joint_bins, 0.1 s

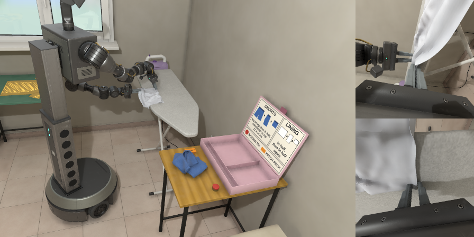R joints 47 -17 -22 42 36 -74 9, 703 -69 96, 33 -11 -94, 30 95 -1, 17. L joints 7 -1 -51 80 30 -4 97, 552 -42 96, 94 -34 -9, -8 3 -100, 2. Torso joints 853. Base. Camera -648 -1543 1049, 64 56 -53, 70 -71 9

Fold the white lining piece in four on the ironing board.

128 128 128 128 128 128 128 26 128 128 128 128 128 128 128 0 128 128 128 128
